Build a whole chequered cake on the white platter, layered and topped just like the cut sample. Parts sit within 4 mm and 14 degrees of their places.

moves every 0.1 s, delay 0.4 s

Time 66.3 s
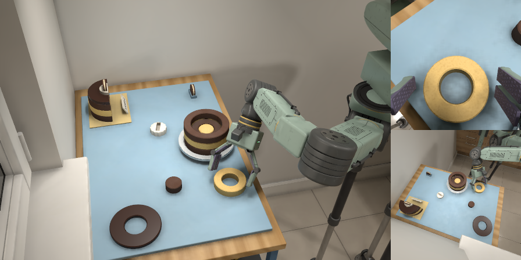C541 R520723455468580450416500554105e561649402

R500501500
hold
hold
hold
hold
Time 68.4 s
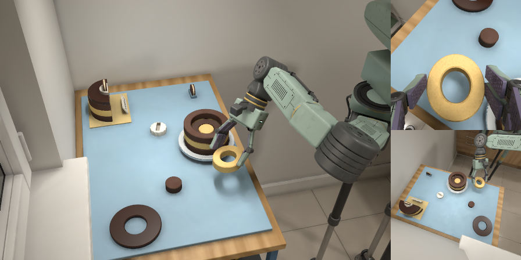C541 R517700463455581462435500576079e569643400

R483499543500518500500
R485506541500517500500
R486511537500515501500
R489513527500511501500
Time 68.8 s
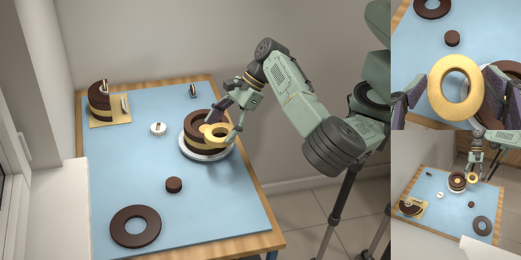C541 R511693478447581475457500590079e558647406

R494511517501507500500
R498506508501504500500
hold
hold
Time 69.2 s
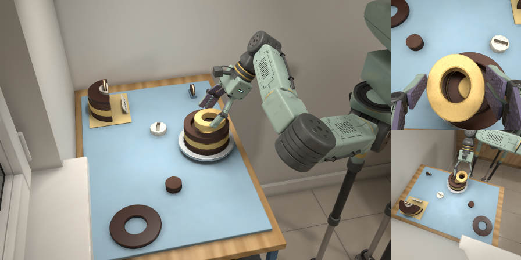C541 R504696494442580487479501598079e549650413

hold
hold
R500503500
R500506500
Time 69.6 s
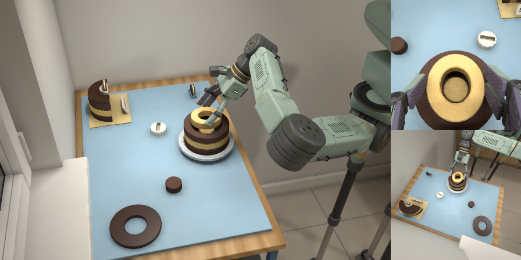C541 R503698497441580490484500599079e548651413

R500508500
R500508500e500499500
R500507500
R500504500500500500518
R501503500
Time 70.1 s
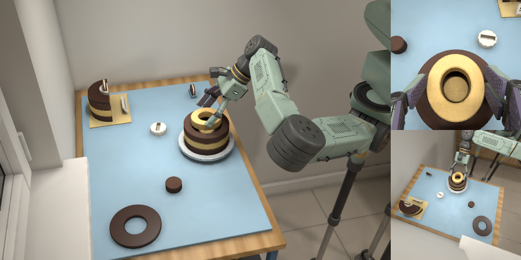C541 R503700497441580490484500599079e548652413

hold
R500500500
hold
hold
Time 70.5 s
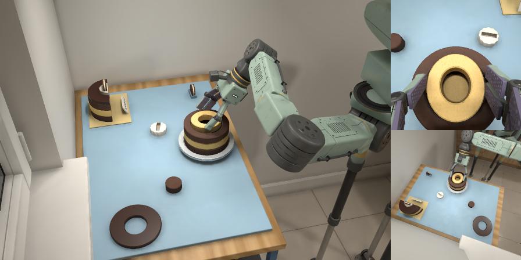C541 R503702497441580490484500599085e548652413

hold
hold
R498492496
R495485489500499500500
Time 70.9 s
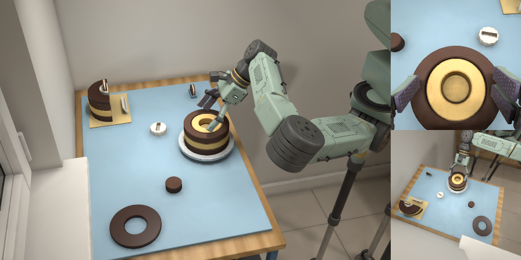C541 R503702497441580490484500599097e548652413

R488483475
R480486462500499501462
R476492454
R475499453500499501500e527514470
R475505453e526516473
R476511453e524519476
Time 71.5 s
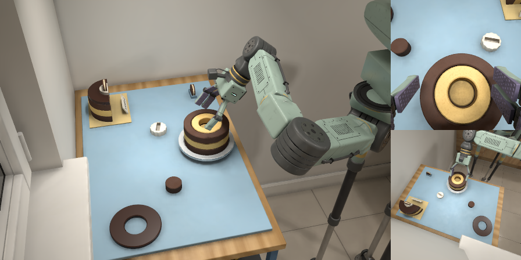C541 R500697490441580490483500599097e554653406

R478520456500499501500e521521479
R479527459500498501500
R483532467
R488535476
